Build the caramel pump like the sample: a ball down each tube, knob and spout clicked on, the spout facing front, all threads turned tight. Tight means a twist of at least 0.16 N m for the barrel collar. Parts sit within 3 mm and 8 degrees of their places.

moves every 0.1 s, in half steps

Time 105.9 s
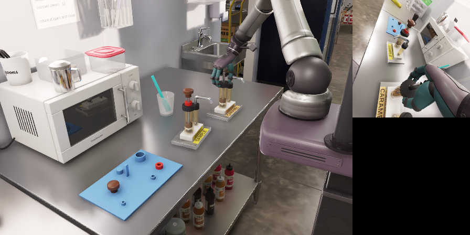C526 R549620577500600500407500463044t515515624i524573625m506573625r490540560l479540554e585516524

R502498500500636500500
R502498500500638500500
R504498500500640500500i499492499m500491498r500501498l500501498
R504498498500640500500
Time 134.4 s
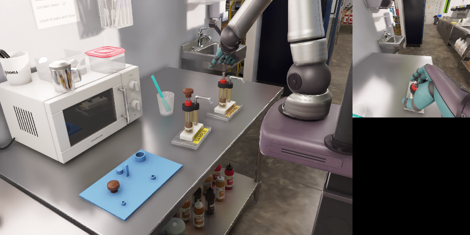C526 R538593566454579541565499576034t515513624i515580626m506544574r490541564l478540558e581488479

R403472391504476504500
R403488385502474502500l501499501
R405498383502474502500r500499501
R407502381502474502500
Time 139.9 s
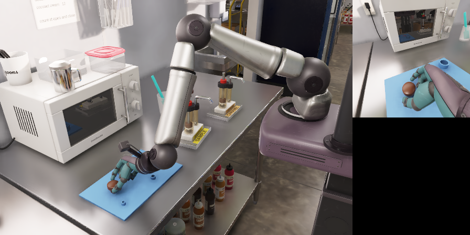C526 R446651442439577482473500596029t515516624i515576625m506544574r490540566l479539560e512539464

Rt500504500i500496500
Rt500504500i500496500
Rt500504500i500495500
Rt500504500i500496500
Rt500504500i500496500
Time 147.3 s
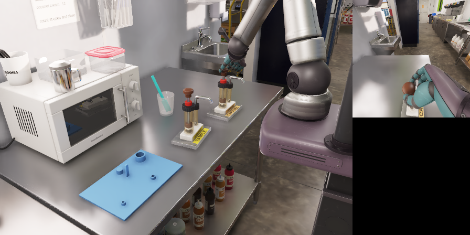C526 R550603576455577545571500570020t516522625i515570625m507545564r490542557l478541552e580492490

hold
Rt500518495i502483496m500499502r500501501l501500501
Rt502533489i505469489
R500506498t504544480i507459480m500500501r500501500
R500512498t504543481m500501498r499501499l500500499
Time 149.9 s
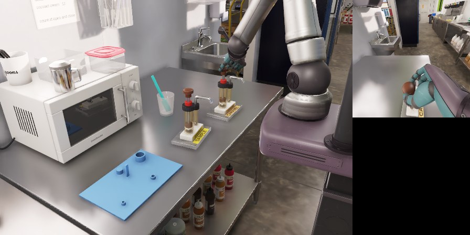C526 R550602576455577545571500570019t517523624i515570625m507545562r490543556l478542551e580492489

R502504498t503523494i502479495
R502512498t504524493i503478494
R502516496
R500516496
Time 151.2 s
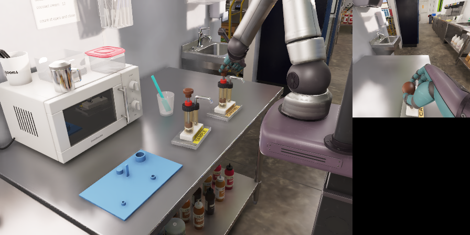C526 R550604576455577546571500570019t518523624i514570625m507545563r490543556l478542551e580492490

R502492498t500497500i501503500
R502480498t501495500i501505500
R504464498t499491500i500509500m500499505r500498504l500498503
R512444495t498493500i500506500m500498507r500499504l501497505
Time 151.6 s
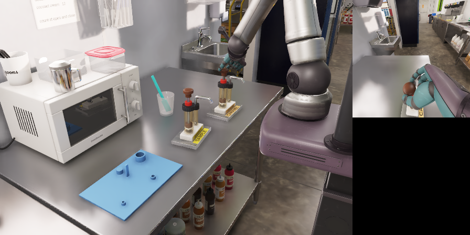C526 R550601576455577545571500570027t518518625i515576625m507544564r490542557l478542551e581491488

R525430492t498496500m500498508r500498507l500499503
R543424485m500500506r500500504l501499505
R559426479t499500500r500500503
R563438479m500501502r500500502l501499504
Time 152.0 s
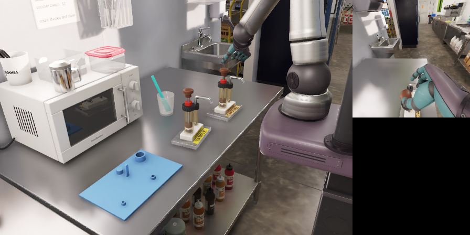C526 R554592575455577545571500570032t516514625i515579625m507543572r490541563l478540556e585487477

R553452482r500500502
R535470489m500500501
R518484495r500500501
Rr500499501
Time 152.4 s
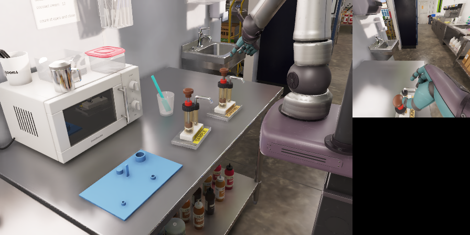C526 R562584572455577545571500570032t515514624i515579625m507543574r490541565l479539559e589486468

hold
hold
hold
hold
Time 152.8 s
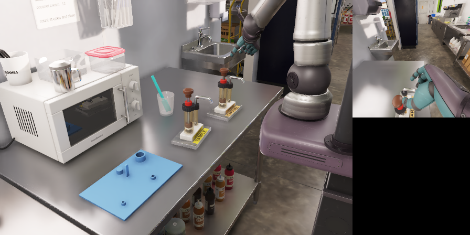C526 R562584572455577545571500570032t515514624i515579625m507543574r490540566l479539559e589486468

hold
hold
hold
hold
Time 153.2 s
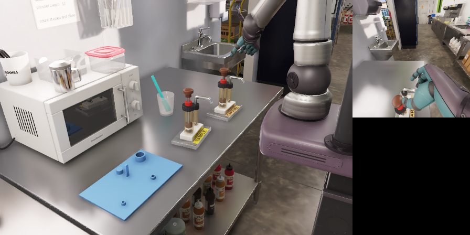C526 R562584572455577545571500570032t515514624i515579625m507543574r490540566l479539559e589486468

done
